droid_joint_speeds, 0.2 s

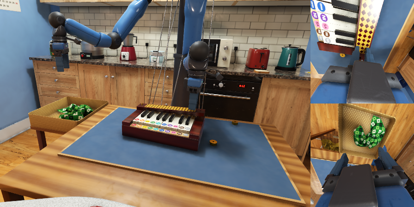R joints -6 35 78 0 -114 36, 623 -160 227, 0 0 -100, -50 -87 0, 94. L joints 47 -10 121 1 -111 -105, 276 419 123, 1 -1 -100, -85 -52 0, 20. Torso joints 768. Base. Camera 886 913 401, -60 -73 -33, -78 63 3

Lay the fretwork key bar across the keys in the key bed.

[0.00, 0.00, 0.00, 0.00, 0.00, 0.00, 0.00, 0.08, 0.03, -0.02, 0.00, -0.01, -0.08, 0.79, 0.000, 0.000, 0.000, 0.00]
